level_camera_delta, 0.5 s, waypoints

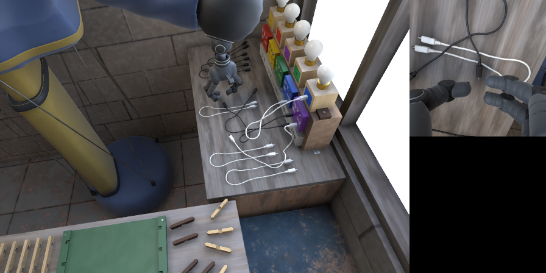R -2 846 822, -1 100 1, -94 0 -33, 20, tips 0 -22 158, 15 21 160, -15 21 160. Camera 1683, -8 81 58, 100 10 0

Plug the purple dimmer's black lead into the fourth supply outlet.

R506542478507498502499t500500500i500500500m500500500
